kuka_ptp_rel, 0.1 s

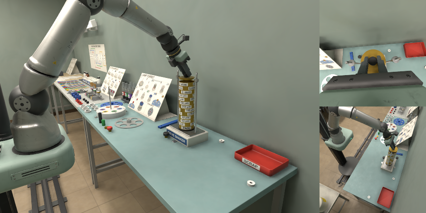R joints 26 31 37 88 -35 34 25, 715 0 348, 57 0 -82, 0 -100 0, 25. Torso joints 579. Base. Camera 44 -810 500, 51 81 -29, 84 -54 -3

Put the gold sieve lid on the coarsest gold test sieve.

PTP_REL {A1 -0.20, A2 0.14, A3 -0.14, A4 -0.07, A5 -0.13, A6 -0.06, A7 0.16}
GRIP(0.2)
